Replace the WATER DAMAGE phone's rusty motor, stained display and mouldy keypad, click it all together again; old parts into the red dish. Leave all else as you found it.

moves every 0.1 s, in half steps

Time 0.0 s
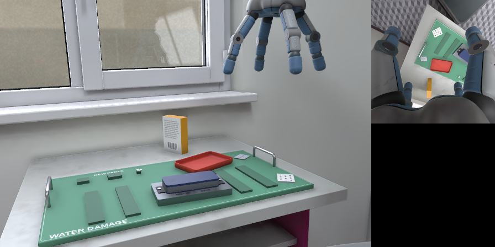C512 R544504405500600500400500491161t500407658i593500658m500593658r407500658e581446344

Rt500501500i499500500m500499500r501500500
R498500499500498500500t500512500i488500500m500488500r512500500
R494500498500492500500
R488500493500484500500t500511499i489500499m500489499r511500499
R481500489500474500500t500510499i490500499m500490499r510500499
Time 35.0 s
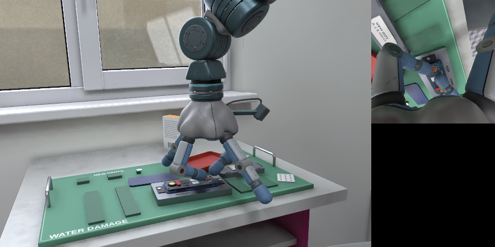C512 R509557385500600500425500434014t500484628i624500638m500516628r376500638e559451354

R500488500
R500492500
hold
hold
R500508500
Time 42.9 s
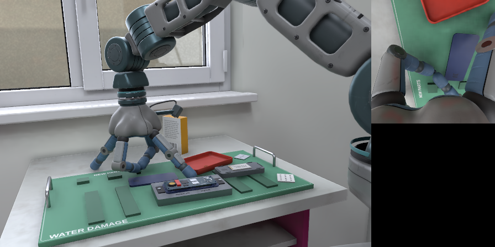C512 R473562409503600498458499409004t500489628i624500639m500512628r376500638e526469373

Rt500505500m500495500
Rt500501499m500499499
Rt500500498i499500501r501500501
hold
hold
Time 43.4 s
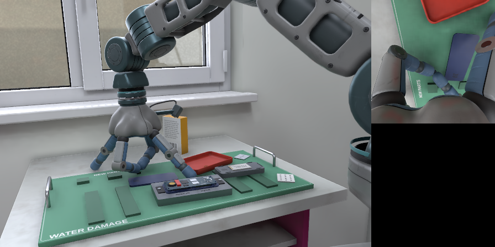C512 R473562409503600498458499409004t500489628i623500639m500512628r377500639e526469373

hold
R500490500
R500478500
R500468500
R505464498500498500500
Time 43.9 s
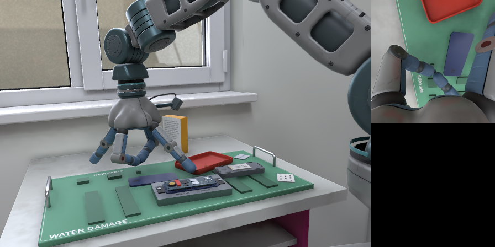C512 R473557409503600498458499409004t500489628i623500639m500512628r377500639e527467372

R523470486500488500500
R546482470500476500500
R564492458500466500500
R574496449500460500500
R579498447500456500500
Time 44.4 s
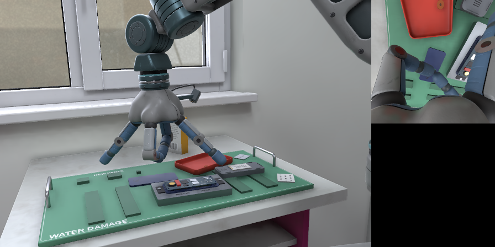C512 R488553399503600500485500401004t500489628i623500639m500512628r377500639e539459365

R579500447498456499500
R576502450498460499500
R571504452499462497500
R559508460499468497500
R543512471498476499500
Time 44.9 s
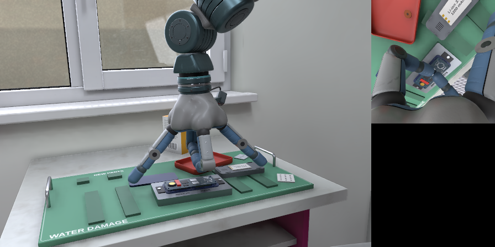C512 R507555387504600501520500402004t500489628i623500639m500512628r377500639e556452355

R527514483498486499500
R512514492
R503510497
R500504500500500500500
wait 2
R499502502
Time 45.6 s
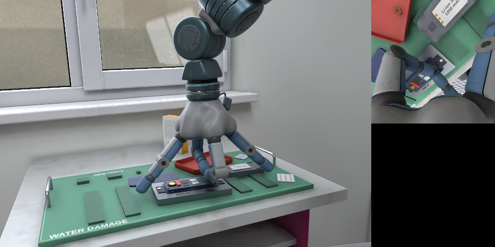C512 R509557385504600500525499403004t500489628i623500639m500512628r377500639e558452354

R499504502
R499506502
hold
R500502500
hold
hold
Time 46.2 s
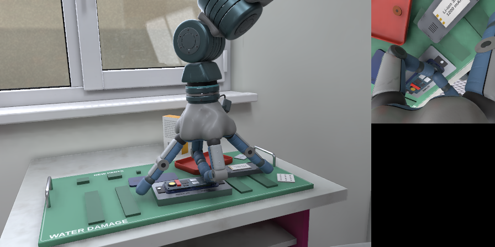C512 R509558386504600500524499403004t500489628i623500639m500512628r377500639e557452355

R500498500
hold
hold
R498502499
hold
hold
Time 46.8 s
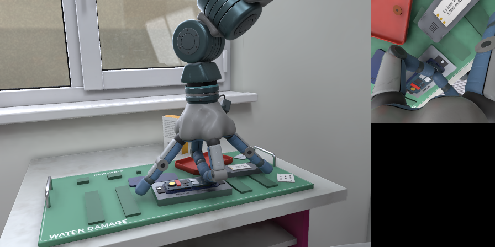C512 R509558385504600500524499403004t500489628i623500639m500512628r377500639e557452355

hold
R502498501
R504498502
hold
R502502501
R500502500
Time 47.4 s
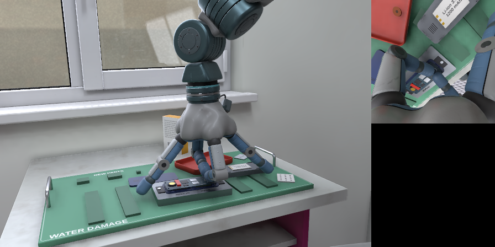C512 R509558386504600500524499403004t500489628i623500639m500512628r377500639e558452355

hold
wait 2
Rm500499500
Rt500498500m500502500
Rt500495500m500505500
Rt500494500
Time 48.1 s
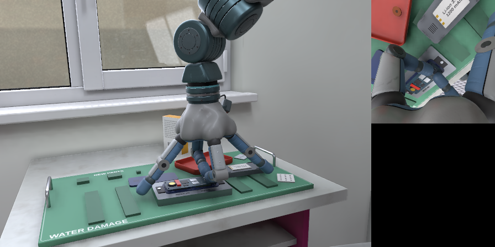C512 R509558386504600500524499403009t500486628i623500639m500515628r377500639e557452355

Rt500496500i501500499r499500500
hold
Rm500500499r499500499
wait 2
R500488500t500497500m500503500
R500478500
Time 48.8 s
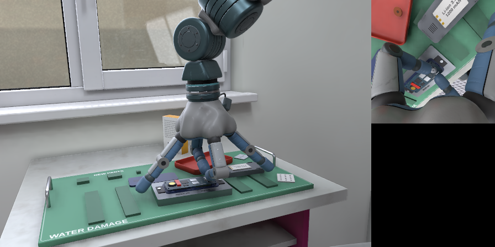C512 R509557386504600500524499403016t500482628i624500639m500518627r376500638e558452354

R500468500
R494466499
R469476491499498502500
R444492483498496504500
R438508482498496506500e466514509
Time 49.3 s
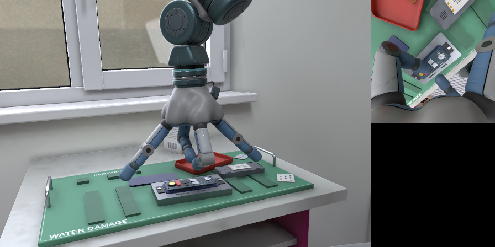C512 R501551383502600500526499404020t500481628i624500638m500519628r376500638e557451353

R448516484e471516507
R470520489500500504500
R485518496
R498510499
R500504500
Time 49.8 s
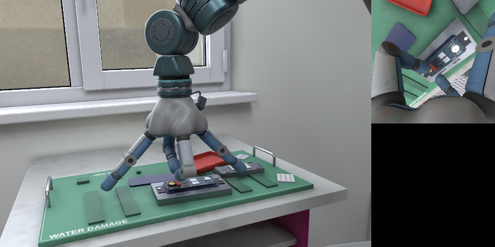C512 R495555381500600500527500404020t500481628i624500638m500519628r376500638e552454355

hold
hold
R500508500
R501516503
R501514503
R500508500500502500500
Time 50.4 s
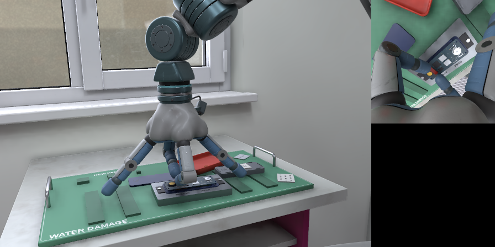C512 R495558382500600500527500404020t500481628i624500638m500519628r376500638e551454355

hold
hold
R500500500
Rt500505500m500495500
hold
Rt500505500m500495500
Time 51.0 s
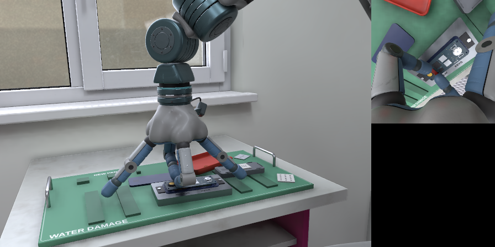C512 R495558382500600500526500403014t500484628i624500638m500517628r376500638e550455355

Rt500501499m500499499
Rr501500501
Ri499500501
hold
Rr501500501
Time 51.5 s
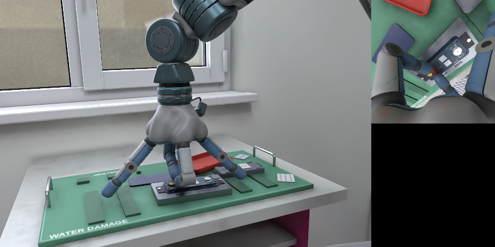C512 R495558382500600500526500403014t500484628i623500639m500517628r377500639e550455355

hold
hold
hold
hold
hold
R500490500
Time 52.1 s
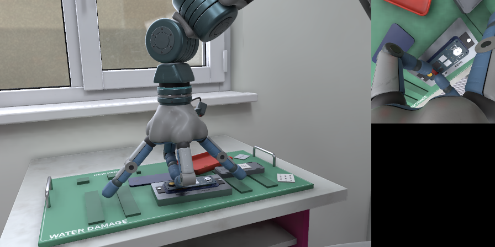C512 R495558382500600499526500403014t500484628i623500639m500517628r377500640e550455355

R500478500
R500468500
R506466502
R529482508
R555500515500498500500
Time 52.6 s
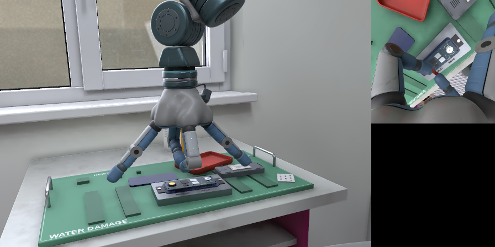C512 R499552383500600500526500403014t500484628i623500639m500517628r377500640e555452354

R562514518
R553520514
R533522510
R515518504
hold
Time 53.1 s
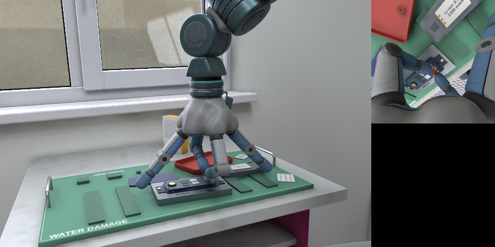C512 R509557386499600500527500404014t500484628i623500639m500517628r378500640e561452354

hold
hold
R500504500
R500506500
R501506498
R501504498
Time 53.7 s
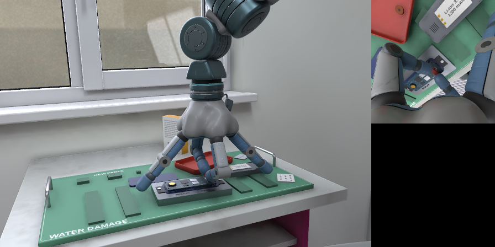C512 R509558385499600500527500404014t500484628i623500639m500517628r378500640e560452354

R500502500
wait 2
Ri499500501
Ri499500500m500499500
Rt500499500i501500500m500501500
Rt500497500m500503500
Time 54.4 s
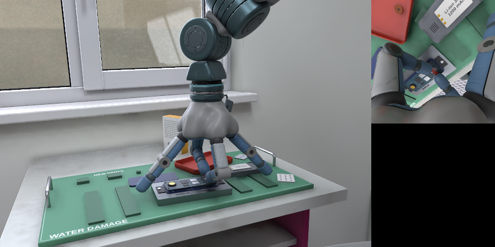C512 R509558385499600500527500404014t500484628i622500640m500517628r378500640e560452354

Ri501500500
Rt500497500i501500500r499500499
Rt500499500
Rm500500499
Rr499500499
Ri501500499
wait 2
R500494500
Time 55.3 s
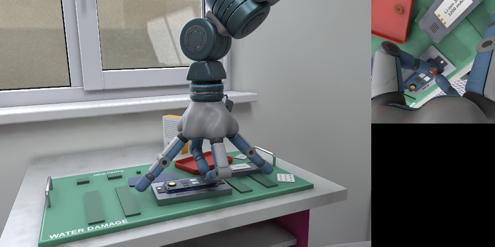C512 R509558385499600500527500404020t500481628i624500638m500520627r376500638e560452354

R500486500
R500474500
R500464500
R500460500
R500462500
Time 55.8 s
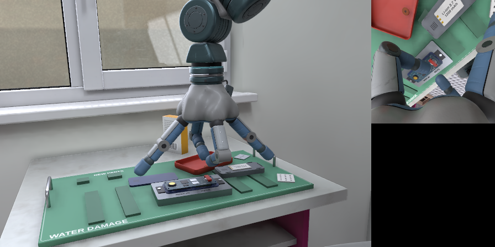C512 R509549385499600500527500404020t500481628i624500638m500520627r376500638e563450352

R500470500
R500482500
R499492502
hold
R500500500
hold
Rm500500501
Rt500493511i496500504m500507511r504500504
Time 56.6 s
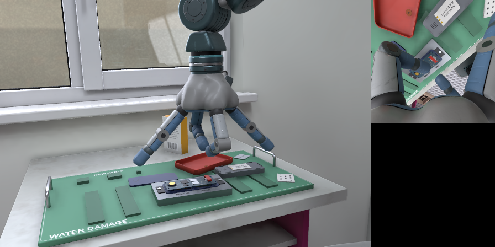C512 R509546386499600500527500404020t500481628i624500638m500520627r376500638e565450351

Rt500473526i486500510m500529527r513500510
Rt500448530i476500516m500556531r524500516
Rt500439519i474500516m500565520r526500516
Rt500452505i481500511m500549506
Rm500528497r511500505
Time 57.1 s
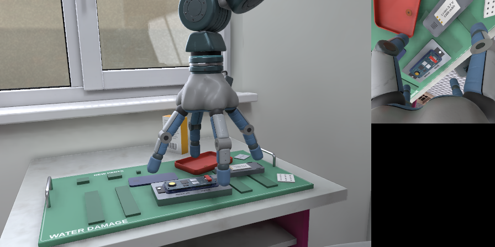C512 R509546386499600500527500404147t500416660i598500655m500583660r402500656e565450351

Rt500490498i495500502m500511497
Rt500497499
Rt500505499i493500500m500495499r506500500
R498500499500504500500t500512500i488500500m500488500r512500500
R496498498500508500500i489500500m500488500r512500500
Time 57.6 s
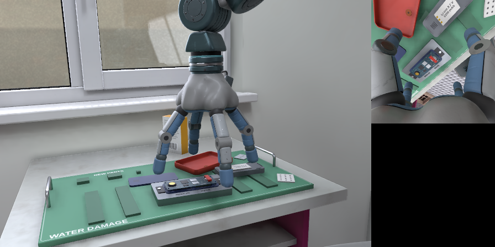C512 R509546385499600500526500403156t500413658i588500658m500588658r412500658e564450351

R494498498500516500500t500511500i489500500m500489500r511500500
R492498499500526500500t500511500i489500500m500489500r511500500
R486498496498536499500t500510500i489500500m500489500r511500500
R485498496498544499500t500510500i490500500m500489500r511500500
R483498495500548500500t500510500i490500500m500489500r511500500
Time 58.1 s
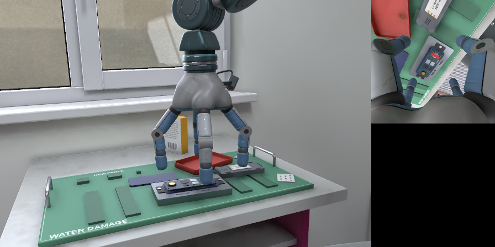C512 R506545385500600499498499400123t500429658i572500658m500571658r429500658e563450352

R481498494500550500500t500510500i490500500m500489500r511500500
R483500495500548500500t500510500i490500500m500489500r511500500
R485504496500546500500t500511500i490500500m500489500r511500500
R486508496500538500500t500511500i489500500m500489500r511500500
R490512498500526500500t500512500i489500500m500488500r512500500
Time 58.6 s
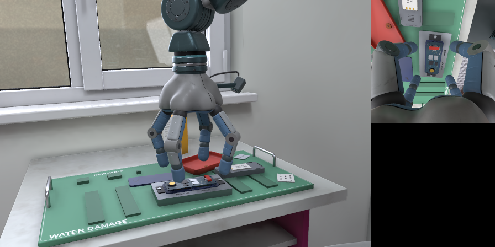C512 R502546383500600499457499410091t500446658i557500658m500555658r444500658e559450352

R494514498500514500500t500512500i488500500m500488500r512500500
R498514499t500513499i488500499m500488499r512500499
Rt500513499i487500499m500487499r513500499
Rt500506500i487500500m500489500r512500500
Rt500505500i494500500m500495500r505500500
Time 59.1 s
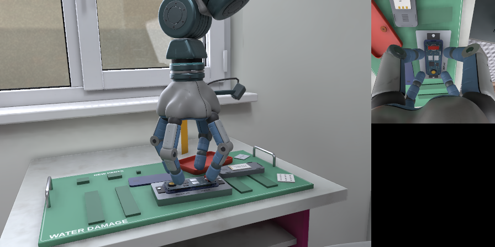C512 R501549383500600500451499413055t500464657i540500657m500538657r462500657e558451353

Ri495500500m500496500r504500500
Rt500503499i497500499m500497499r503500499
Rt500501500i497500500m500498500r502500500
Rt500502499i497500499m500497499r503500499
hold
Rt500500501i499500500m500500501r500500501
Rt500499501m500501501r499500501
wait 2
R501510498
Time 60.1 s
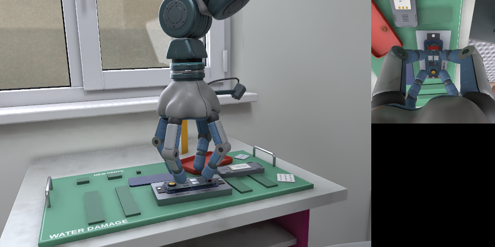C512 R501549383500600500451499413048t500466658i533500657m500534658r466500658e558451353

R501516498
R501516498
R500510500
hold
hold
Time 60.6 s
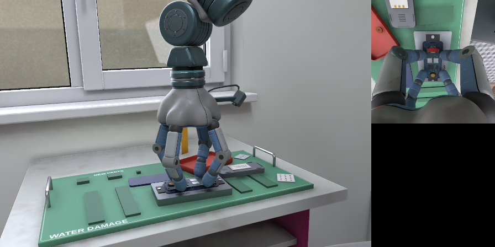C512 R501552383500600499451499413048t500466658i533500657m500534658r466500658e557451354

Rt500506500i496500500m500495500r506500500
hold
Rt500506500i496500500m500495500
Ri496500500m500495500r506500500
Rt500502499i499500500m500498499r502500499
Rr502500499
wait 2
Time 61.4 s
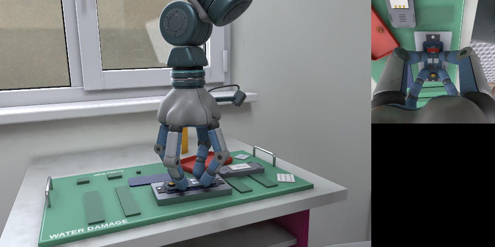C512 R501552383500600500451499413040t500471658i530500658m500530658r471500658e557451354

hold
R500488500
R500478500
R500468500
R494466499
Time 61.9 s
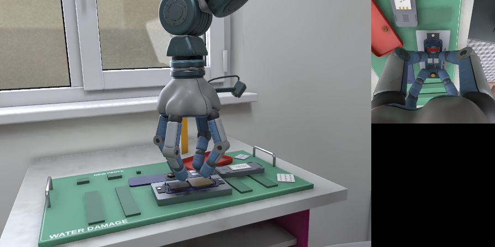C512 R501546383499600500451499413040t500471658i530500658m500530658r471500658e558450353

R470474498
R441490496
R417502495
R403508493e420528518
R398512493e417532516
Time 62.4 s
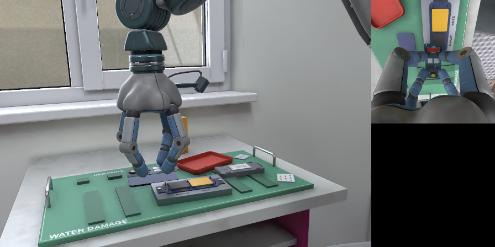C512 R481545382500600499451499413040t500471658i530500658m500530658r471500658e546454356

R398516493e416532514
R402516495
R411518494
R433526495
R456530496
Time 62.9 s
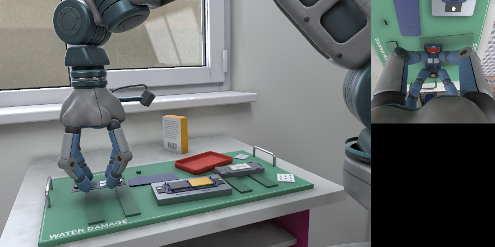C512 R459551380500600499451499413040t500471658i530500658m500530658r471500658e524462358

R481526498
R496520500
R500514500
R500508500
R500504500
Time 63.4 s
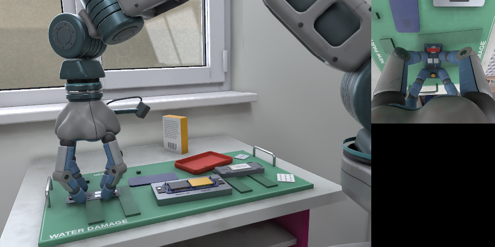C512 R457555380500600499451499413040t500471658i530500658m500530658r471500658e521464359

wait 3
Rt500499500i501500500m500501500r499500500
Rt500495500i504500500m500503500r496500500
Rt500494500m500504500r495500500
Ri504500500m500504500r495500500
Rt500498500
Ri501500500
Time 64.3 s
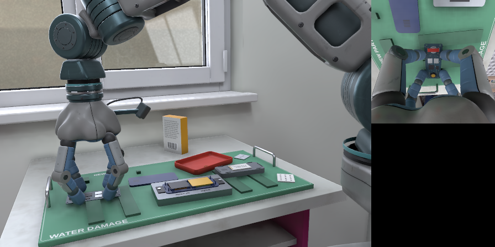C512 R457555380500600500451499413050t500465658i534500658m500535658r465500658e521464359

hold
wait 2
R500488500
R500478500t500501499i498500499m500498499r502500499
R500468500t500503499i496500499m500496499r504500499
R504466500500504500500t500505500i495500500m500495500r505500500
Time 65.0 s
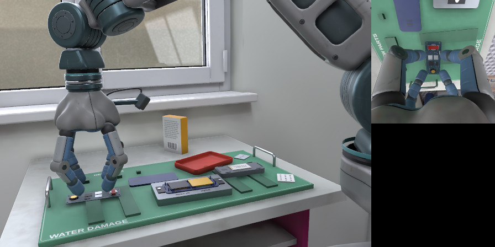C512 R457550380499600500451499413047t500467657i532500657m500533657r468500657e522463359

R525470502500514500500t500511500i489500500m500489500r511500500
R549480502498528499500t500511501i489500501m500489501r511500501
R568488503498540499500t500503500i498500500m500497500r503500500
R580494502500546500500t500502499i497500499m500496499r504500499
R586496502501550498500t500504500i496500500m500496500r504500500
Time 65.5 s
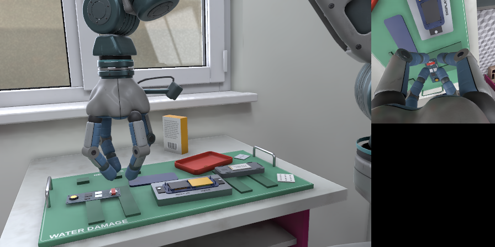C512 R473546381499600500426499433028t500476657i524500657m500523657r477500657e535457357

R586496502499550497500t500503500i495500499m500496499r505500499
R579498503498548499500t500502500m500497499r503500499
R575502502498544499500t500501500i498500500m500499500r501500500
R562506503498536499500t500502499i498500499m500498499r502500499
R548510501499528497500
